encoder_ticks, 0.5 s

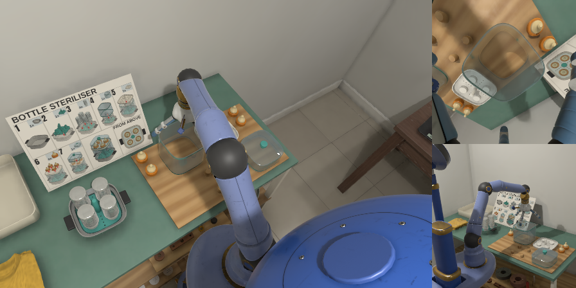R joints -18 29 -36 85 17 71 -37, 551 -61 176, 2 0 -100, 96 29 1, 142, tips 0 -109 127, 95 55 129, -95 55 129. Torso joints 515. Base. Camera 4 348 1111, 38 -42 -82, -57 -81 14
1846,2374,1644,3018,2247,2854,1629,142,0,-109,127,95,55,129,-95,55,129,515,0,0,2048

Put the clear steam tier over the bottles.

1853,2398,1658,3058,2259,2797,1619,142,0,-108,128,96,55,129,-96,55,129,515,0,0,2048
